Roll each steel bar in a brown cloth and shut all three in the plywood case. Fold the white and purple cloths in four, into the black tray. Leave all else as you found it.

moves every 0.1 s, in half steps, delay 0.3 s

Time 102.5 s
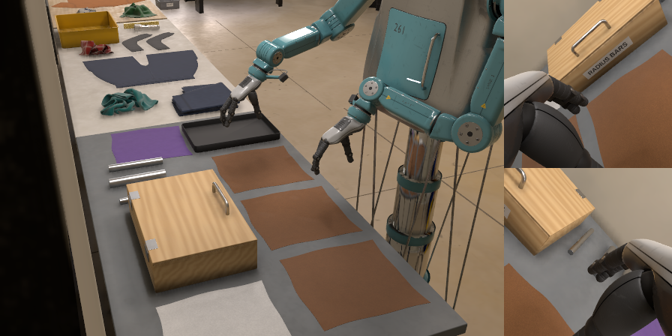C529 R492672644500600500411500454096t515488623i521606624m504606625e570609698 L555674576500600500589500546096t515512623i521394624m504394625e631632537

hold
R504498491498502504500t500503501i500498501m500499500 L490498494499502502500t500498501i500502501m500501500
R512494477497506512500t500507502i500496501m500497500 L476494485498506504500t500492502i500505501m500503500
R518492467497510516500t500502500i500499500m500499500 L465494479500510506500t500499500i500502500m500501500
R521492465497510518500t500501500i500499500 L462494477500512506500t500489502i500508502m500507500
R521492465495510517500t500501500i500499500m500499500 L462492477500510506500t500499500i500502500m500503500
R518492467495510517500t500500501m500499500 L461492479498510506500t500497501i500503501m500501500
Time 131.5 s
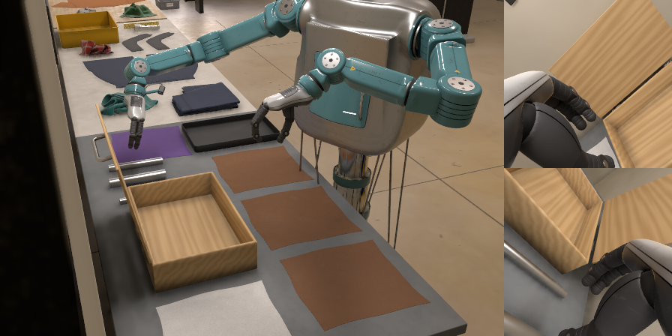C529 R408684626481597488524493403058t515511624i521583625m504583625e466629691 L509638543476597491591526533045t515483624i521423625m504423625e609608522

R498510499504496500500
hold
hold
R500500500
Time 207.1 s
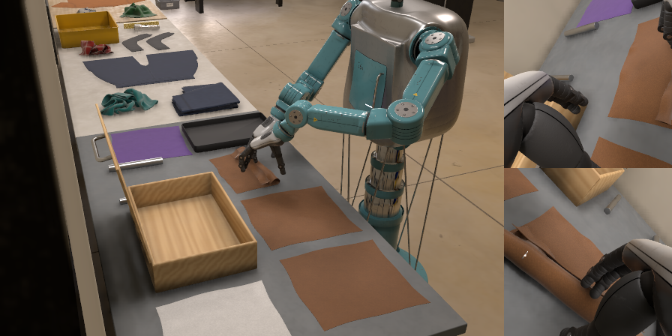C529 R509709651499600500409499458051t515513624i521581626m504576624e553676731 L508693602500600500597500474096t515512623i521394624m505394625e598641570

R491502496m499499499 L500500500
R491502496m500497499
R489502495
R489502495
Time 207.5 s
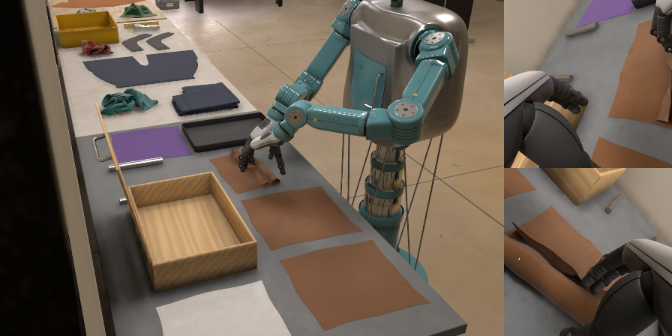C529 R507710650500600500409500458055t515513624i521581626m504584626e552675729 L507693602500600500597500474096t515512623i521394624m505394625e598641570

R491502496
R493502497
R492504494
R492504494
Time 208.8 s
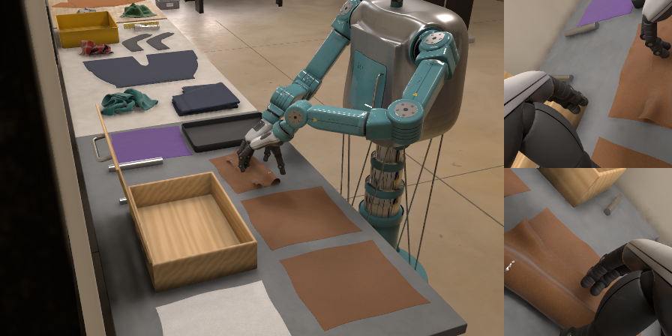C529 R503710648500600500409500458053t515513624i521581626m504581625e551673727 L507693602500600500597500474096t515512623i521394624m505394625e598641570

R514496508500494500500
R517496511500494500500
R518498514501494498500
R517500511501494498500
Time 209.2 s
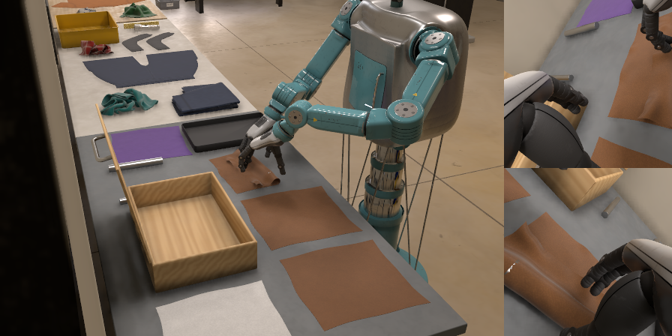C529 R505707649500600500410500457053t515513624i521581626m504581625e551674728 L507693602500600500597500474096t515512623i521394624m505394625e598641570

R511500509500494500500
hold
R502504501
R501508498
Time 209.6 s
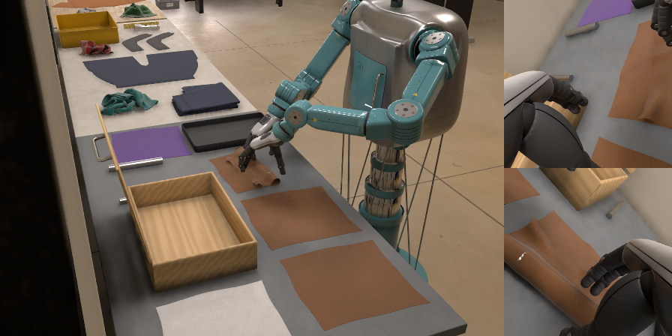C529 R509707652500600500412500452053t515513624i521581626m504581625e552675732 L507693602500600500597500474096t515512623i521394624m505394625e598641570

R500512500
R500516500e498498504
R500516500
R500512500
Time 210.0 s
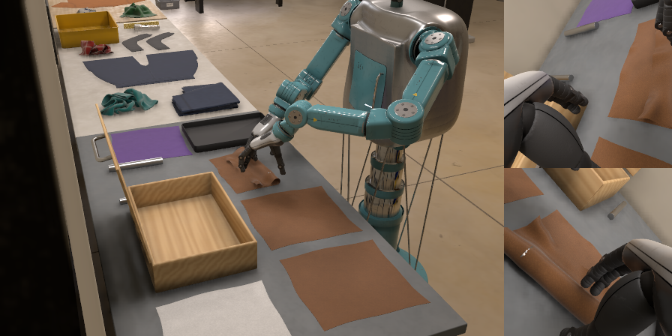C529 R509707652500600500413500451053t515513624i521581626m504581625e552675732 L507693602500600500597500474096t515512623i521394624m505394625e598641570

hold
Ri500500499
hold
hold
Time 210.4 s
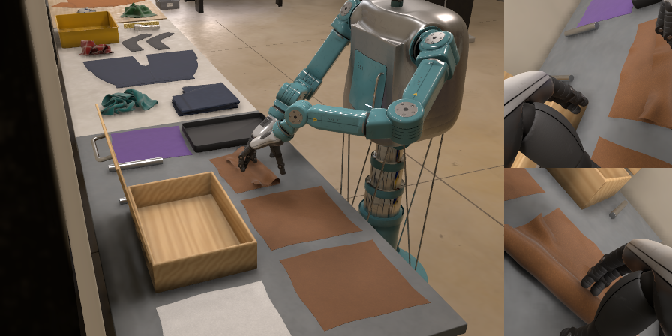C529 R509709652499600499413499451053t515513624i521581626m504581625e552675733 L507693602500600500597500474096t515512623i521394624m505394625e598641570

hold
Ri500499500m499498500
hold
R504506502m500497500
R507504505
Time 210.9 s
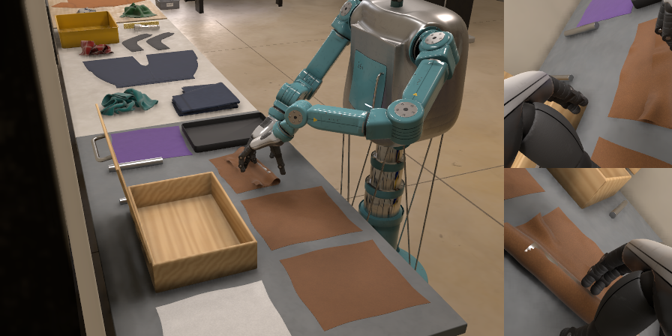C529 R509710652499600499413499451054t515513624i521581625m504582625e552675733 L507693602500600500597500474096t515512623i521394624m505394625e598641570

R508504506
R510504506m500496500
R510504506
R510504506
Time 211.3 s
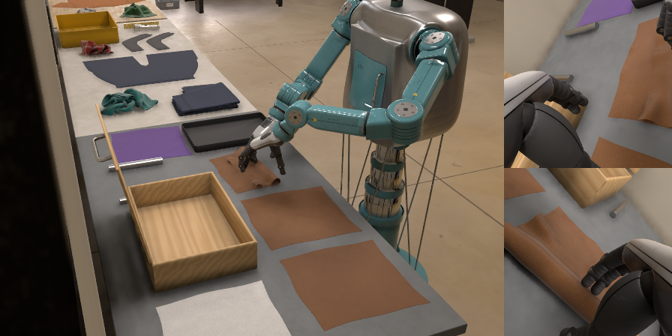C529 R509710652499600499413499451054t515513624i521581625m504582625e552675733 L507693602500600500597500474096t515512623i521394624m505394625e598641570

R508504506i501499501m500496500
R507504505m500495500
hold
Ri500498500
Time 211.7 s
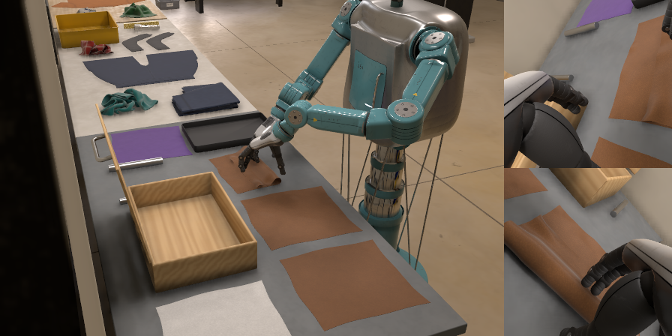C529 R511710653499600499413499451054t515513624i521581625m504582625e553676734 L507693602500600500597500474096t515512623i521394624m505394625e598641570

hold
Rm501496499
hold
hold
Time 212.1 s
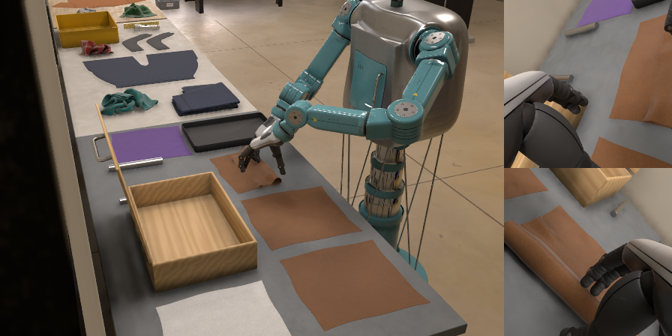C529 R511709653499600499413499451053t515513624i522580626m504581626e553676735 L507693602500600500597500474096t515512623i521394624m505394625e598641570

hold
Ri499499499
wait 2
Ri499500500
R504502502 L499500502500498500500t500497501i500503501m500503500
R504492502 L494502508500494500500
R502480501i501500500m500497499 L489506517500490500500t500495501i500505501
R500474500 L487508521500486500500t500496501i500502501m499500500
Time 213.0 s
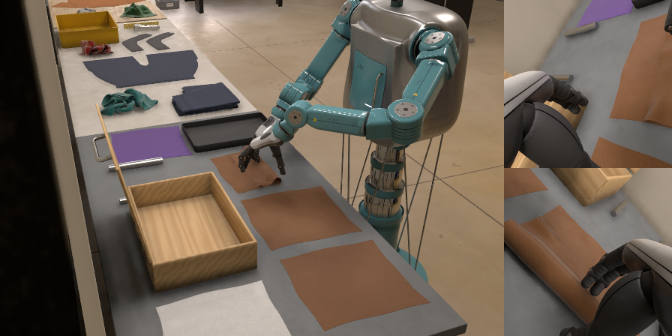C529 R511710653499600499413499451052t515513624i520580625m504580625e553676735 L507693602500600500597500474096t515512623i521394624m505394625e598641570

R500474500m499502500 L487508521500486500500t500491502i500505501m500502500
R500480500i500501500 L488508519500486500500t499497500i500502500m500502500
R497486501m500503501 L488510519500486500500t499496500i500504500m500505500e484504513
R490492502t500501500 L489510517499486502500t500498499i500503499m500505500
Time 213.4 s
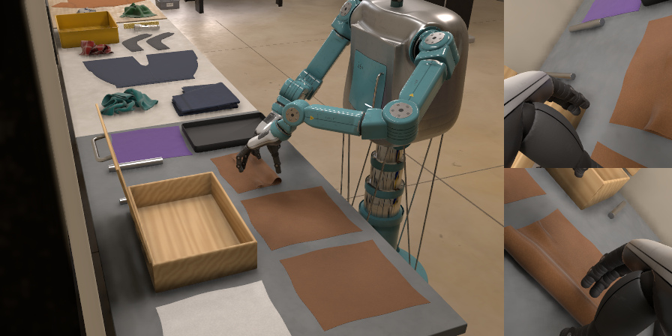C529 R512705653500600500413500451051t515513624i521580625m504578624e552676734 L505694606500600500599500484093t516506625i521399626m504397625e595643573

R480498507500498500500 L489510517499486502500t500497500i500504500m500505500
R462502512 L489512515500486500500t500496500i500504500m500505500
R447502519500498500500 L489512515498486499500t500495500i500505500m500505500
R436500523500496500500 L489512515498486499500m500505500
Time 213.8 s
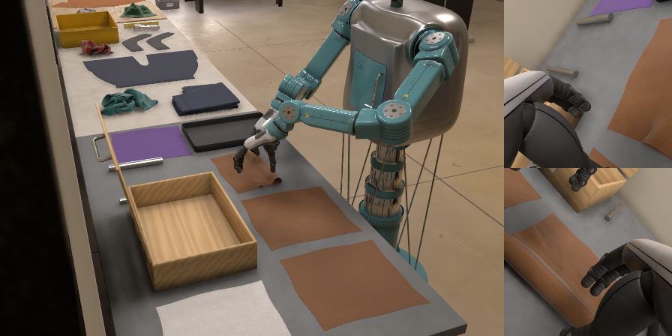C529 R511703654500600500413500451053t515513624i521580625m504580625e551675734 L502696609499600500600501493083t515501624i521404625m504402625e593644575

R428500526 L490514513500486500500t500496500i500504500m500505500
R424500527 L490514509500486500500t500496500i500505500m500505500
R424502527500498500500i500499500 L491514511499486502500t500496500m500505500
R430502523 L492514510499486502500t500496500i500504500m500505500
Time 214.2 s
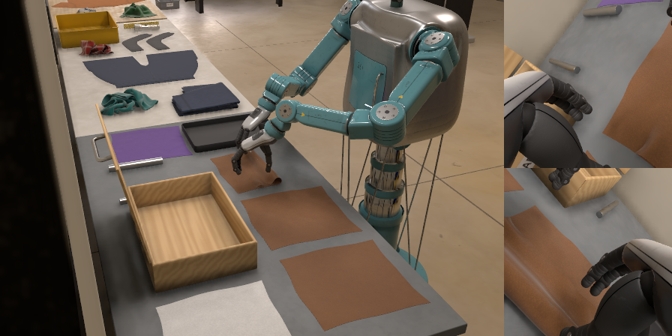C529 R497703658500600500414500449052t515513624i521580625m504580625e546671737 L500699612500600500600500505072t515496625i521410625m504409625e589647579

R438502519499498502500 L492514510500486500500t500496500i500505500m500505500
R451502514499498502500 L492514508500486500500t500496500i500505500m500505500
R464502509499498502500 L493514506500488500500t500496500i500505500m500505500
R478506501 L494516504500492500500t500496500
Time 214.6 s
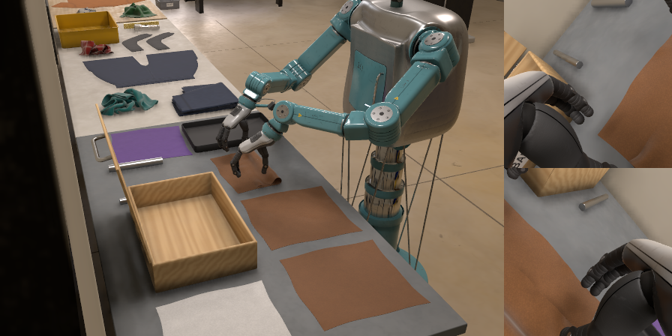C529 R483704663500600500415500448052t515513624i521580625m504580625e542668737 L498702614499600500599501514063t515492625i521415625m504414625e588648582

R488510497 L493516506t500493500i500505500
R493514497 L493518506t500499500i501500500
R494516498 L495520502i500499500
R494520498 L495522502t500502500
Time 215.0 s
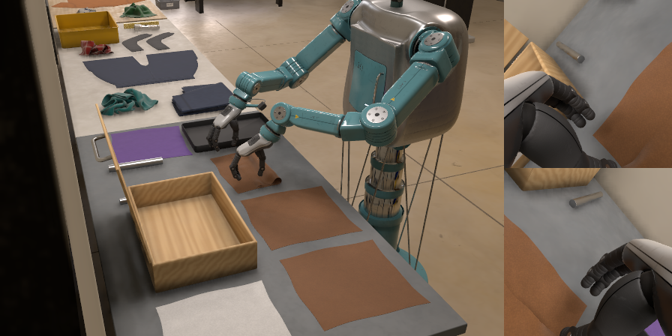C529 R476705664500600500415499447052t515513624i521580625m504580625e539665736 L496705616500600500598500521051t515486625i521421625m504420625e585651586

R496524498 L494520504
R498526499 L493520501
R498526499 L496520500
R498516499 L497514501
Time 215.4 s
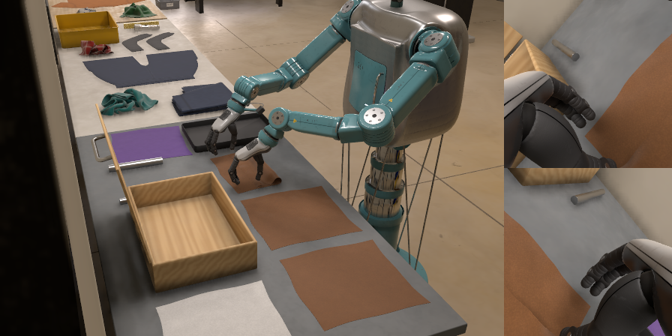C529 R475709664499600500415499447052t515513624i521580625m504580625e539665735 L495710616500600500598500521052t515486625i521420625m504420625e585652589

R500506500
hold
hold
L501500498
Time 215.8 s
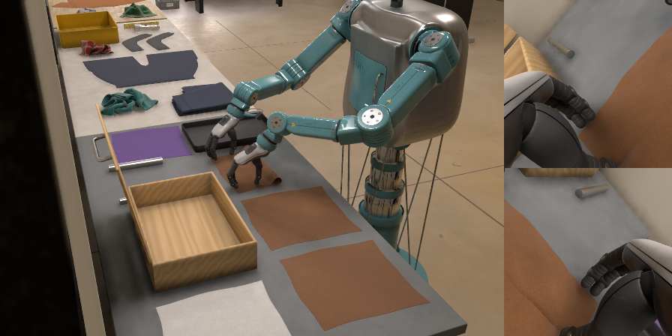C529 R475713664499600500415499447052t515513624i521580625m504580625e540666734 L494713616500600500598501521052t515487625i521420625m504420625e584653590

hold
hold
R500502500 L500504500
R500506500 L500508500
R500510500 L500510500
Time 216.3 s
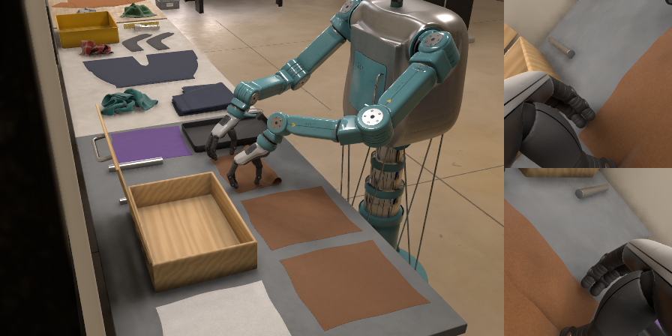C529 R475713664499600500415499447052t515513624i521580625m504580625e540666734 L495713616499600500598501521052t515487625i521420625m504420625e584653590

R500510500 L500508500
R500508500 L500508500
R500508500 L500508500
L500506500
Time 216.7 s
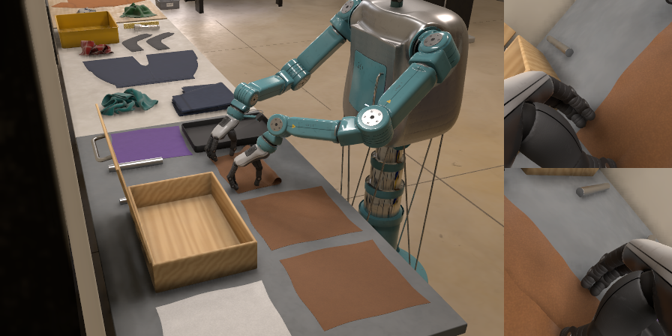C529 R475714664499600500415499447052t515513624i521580625m504580625e540666734 L495714616499600500598501521052t515487625i521420625m504420625e584654591

Lt500499500
R498504499
hold
Rt501501501
R500504500t501503500i500499500m500499499 Lt500497500i500502500m500501500
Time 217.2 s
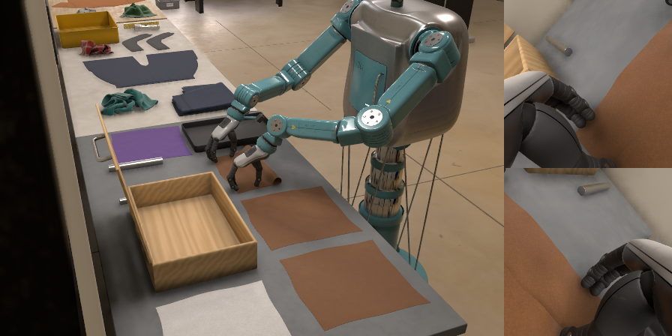C529 R475715664499600500415499447052t515513624i521580625m504580625e540666734 L494715616500600500598500521052t515487624i521420625m504420625e584654591

Rt501509499i500495500m500497499 Lt501492499i500505499m500503499
Rt501515498i500491499m500495499 Lt501487498i500508499m500504499
Rt501515498i500491499m500495499 Lt501488498i500507499m500504499
Rt500495501i500503501m500501501 Lt501493500i500504500m500503500
R499504502t499489501 L500504500t500499500m500503500
Rt499487502 L502504501t500501501
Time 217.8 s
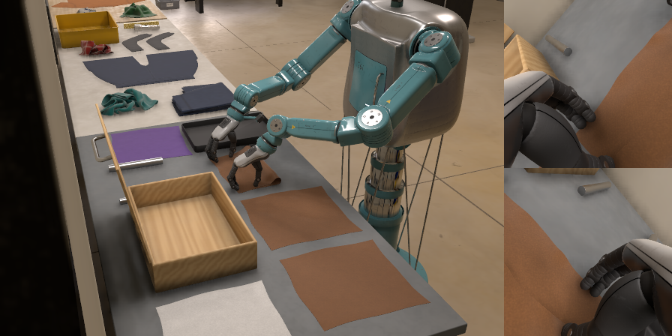C529 R475715663500600500415499447038t515522623i521573624m504577624e540666734 L495715616500600500598500521039t515479623i521426625m504423624e584654591

Rt500490501 Lt500502501
Lm500501501
R500500500t500495500 L500500500
Lm500501500
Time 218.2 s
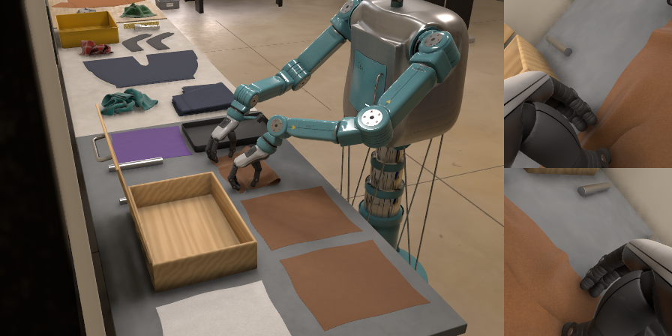C529 R475715663499600499415499447046t515517624i521577626m504578625e540666734 L494715616499600500598501521033t515475623i521429625m504426624e584654591

Rt500498500 Lt500501500m500502500
Rt501500500 L500502500i500501500
Rt501501500
Rt501502500
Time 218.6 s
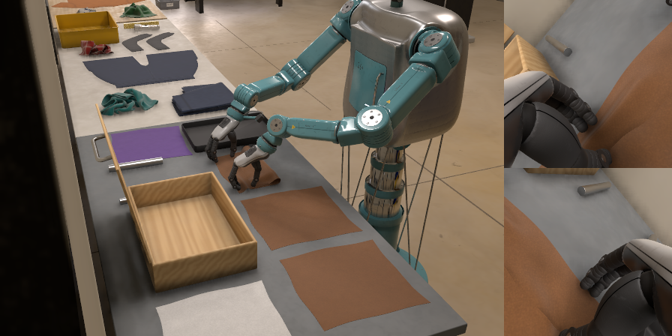C529 R475715663500600500415499447053t515511625i521578626m504578625e540666734 L494715617500600500598501521033t515476624i521429625m504427625e584654591

R498502499i500502500m500501500
R498504499 L500504500i500499500
R500506500t500502500m500501500 L500506500t500502501m500499500
Lt500503501i500498501
Rt500503500i500499500m500499500
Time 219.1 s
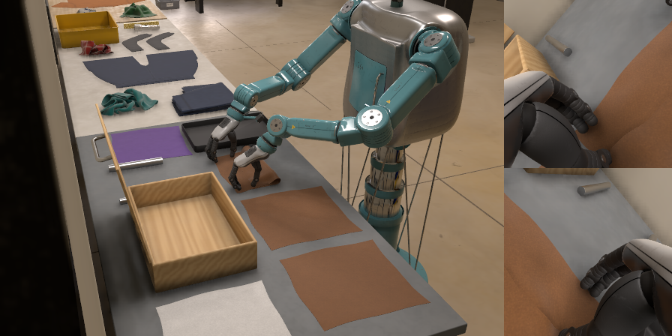C529 R475715663499600500415499447053t515511625i521579626m504579625e540666734 L494715617499600500598501521032t515476624i521429625m504429625e584654591

Rt500504500i500497500 Lt500504500
R500506500t501510499i500494499m500497499 L501508498
Rt501516498i500490498m500495499 Lt501504501
Rm500494499
R500506500t500496501i500505501m500502501 Lt501503501i501499500
Rt499490501m500504501
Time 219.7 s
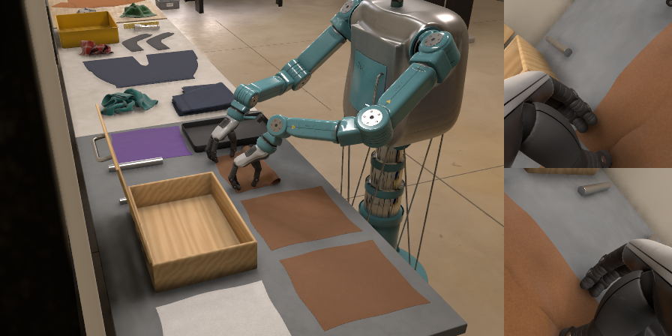C529 R475715663500600500415500447049t515514624i521576626m504578625e540666734 L494715617499600500598501521035t515478624i521428626m504428625e584654591

Rt499489501
R501506503t500490501
Lt501504500
Li499500500
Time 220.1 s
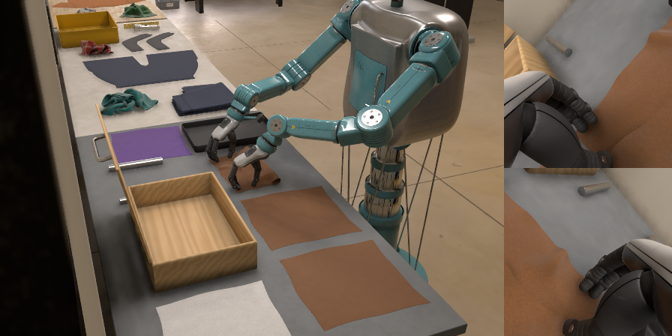C529 R475715663499600499415499447041t515520624i521576626m504577625e540666734 L494715617499600500598501521035t515478624i521428626m504428625e584654591

R498502499t500496500 L498500499
Rt500498500
Lt500502501
Rt500500499
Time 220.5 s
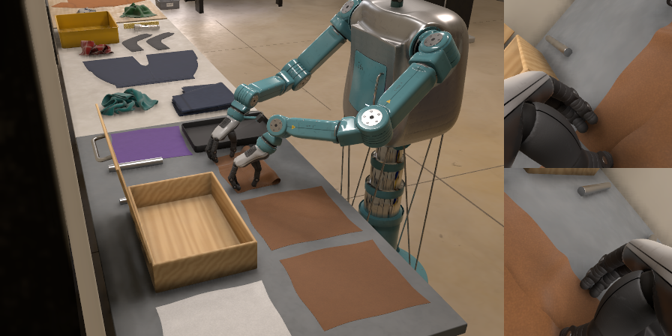C529 R475715663499600500415499447051t515512625i521578626m504578625e540666734 L494715616500600500598500521037t515479624i521428625m504428625e584654591

Rt500501500
Rt500502500 L500502500t500499500
R500502500 L500504500
R502504501t501503500 L500506500t500499500
R504506502t500501500i500499500 L500508500t500498500
Rt501505499i500496499m500498499
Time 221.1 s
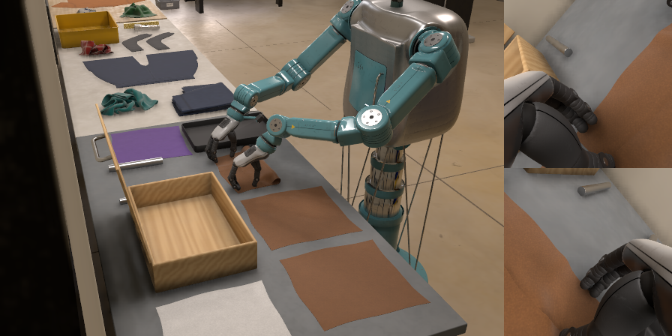C529 R475715663499600500415499447051t515512624i521578626m504578625e540666734 L494714616499600500598501521038t515481625i521428625m504428625e584654591

R502506501t500502500i500497500m500497500
R503506503t501505500i500497500m500498500 Lt500497499
Rt501517498i500490498m500495499
R503506503t502527494i500483496m500491498
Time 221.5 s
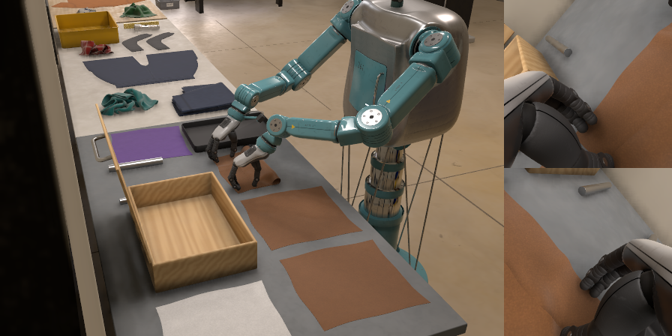C529 R475715664499600500415499447046t515515624i521575625m504576625e541666734 L494715617500600500598500521038t515480625i521428625m504428625e584654591

Rt503530492i499481495m500489497
R502502501t500492502i500507502m500501501
R502500501t499483505i500512503m500503502 Lt501498500i500502500
R504500502t498482505i501512503 L503506499t501492499i500505499m500502499
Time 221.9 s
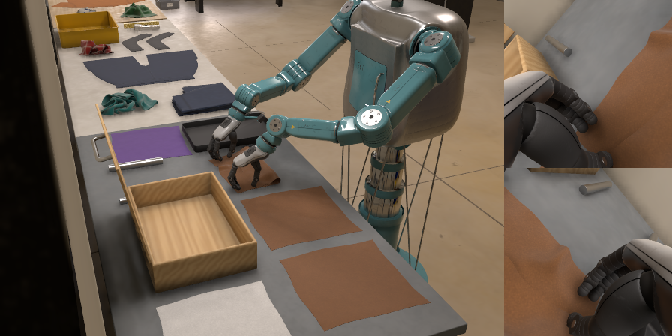C529 R476715664499600500415499447017t516534621i521562623m504570624e541667735 L494715617499600500598501521036t515478624i521428625m504428625e584654591

Rt499494501i501503501m500500501 L504506500t502484497i500511498m500505499
R503504503t499497501i500499501 L504506500t502476493i500516496m500509498
R503504503t500501500i499500500 L504506500t502476492i500516495m500510498
R503504503t500506499i500497499m500499499 Lt501487496i500510497
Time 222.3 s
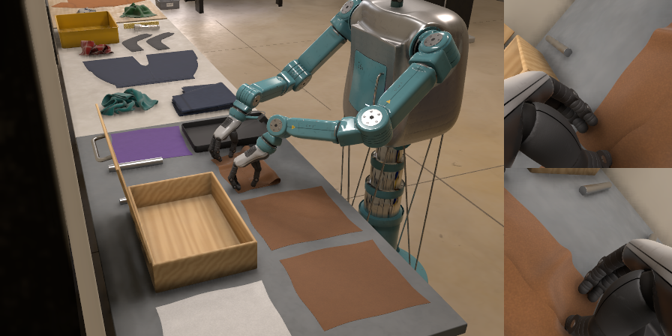C529 R477715664499600499415499447030t515526624i521571625m504570625e541667736 L495715617499600500598501521026t515472623i521433624m504430624e584654591

R503506503t501513497i500493498m500496499 L504502502t500496500i500504499m500504500
R504504502t502519495i500489497m500494498 Lt500501502i500502500m500501501
R504504502t503525491i499484495m500492497 L503502499t500503502i500502500
R503502503t502520492i499486496m500492498 L504502500t500505502i500501501m500500501
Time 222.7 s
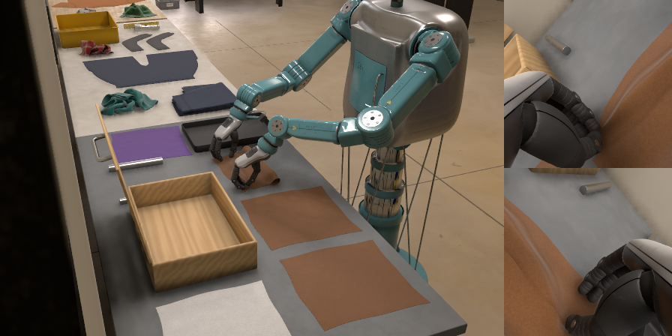C529 R477715665499600499415499447022t515531623i521567625m504569625e542668736 L495715617499600500598501521000t517456619i521443623m504439623e585655591

Rt501510496i500493498 Lt500505502i500499501
Rt500502500i500496499 Lt499505502i500498501m500499501
Rt499480507i501507503m500505503 Lt499505502i500498501
Rm500506503 Li500498501m500499501
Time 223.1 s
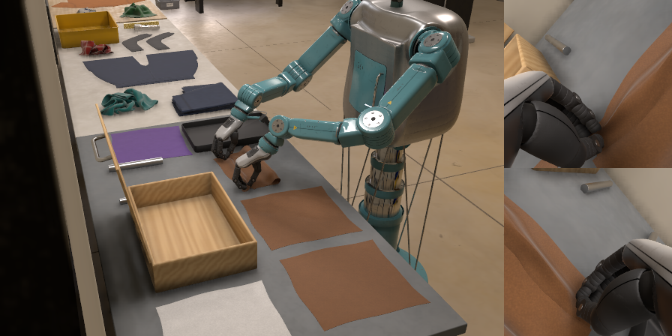C529 R478716665499600500415499447000t517549618i520558622m504560622e542668737 L496715617499600500598501521003t516460621i521443623m504440623e585655590

Lt500504501i500498501
Rt499492501i500504501 Li500498501
Rt499493501i500504501 L500504500t500503501i500498501
Lt500503501
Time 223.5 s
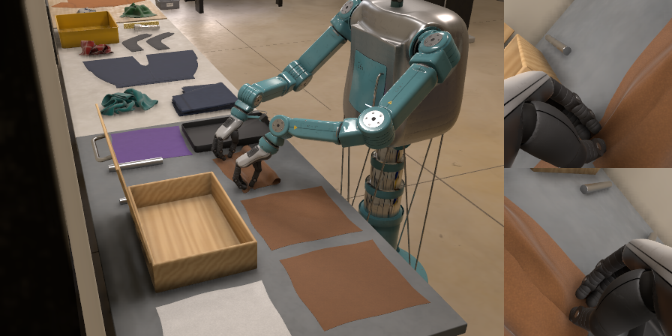C529 R478715665499600499415499447015t516533624i521563625m504564625e542668737 L496715617499600500598501521008t515464623i521442624m504440624e585655590

R500500500t499494501 L498500499
hold
Ri500502500
Ri500500499
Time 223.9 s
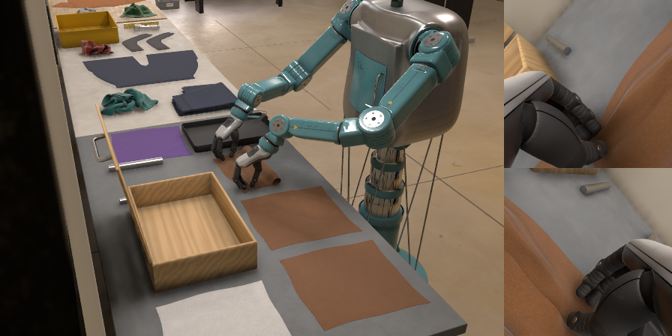C529 R478715665499600499415499447020t515530624i521565626m504565625e542668737 L496715617499600500598501521010t515466624i521442624m504439624e585655590

hold
Rt500499500i500499500 L500502500
Ri500499500
R500502500t500501500
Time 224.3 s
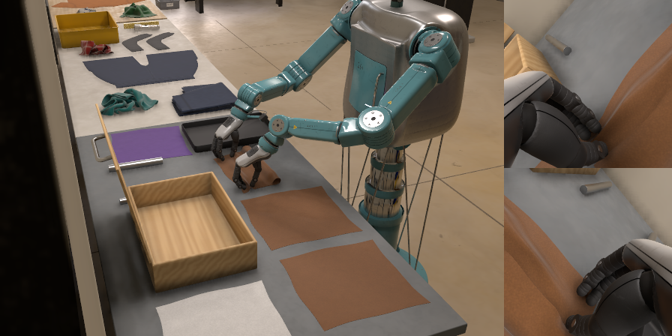C529 R478715665499600500415499447024t515527625i521566625m504565625e542668737 L496715617499600500598501521012t515467624i521441625m504439625e585655590

R500504500t501506499i500498500m500499500 L500504500i500498500
R502506501t500502500i500499500 L500506500m500499501
Rt501504499i500498500 Lt500502501i500497501
R501506503t502516495i499490497m500495498 Lt500499500i500499500
R503506503t503528489i499482493m500490496 L502506501t500495499i500503500m500501500
Rt504530486i499480491m500489495 Lt501488497i500507498m500504499
R502500501t503520490i500486494m500492497 L504506500t502482493i499511496m500506497
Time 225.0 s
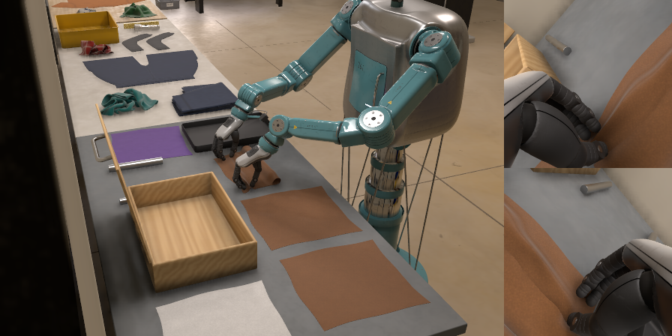C529 R478715665499600500415499447019t515530624i521564625m504564625e542668737 L496715617499600500598501521012t515467624i521440625m504439625e585655590

R502500501t503515493i500487495 L504506500t503479491i499513495m500507497
Rt503515493i499486494m500495499 L504504500t502484493
R502500501t503516492i498485493m501494498 Lt503477489i499516493m500506498
R502502501t503517492i498484493m501493498 L504504500i499517493m500506498
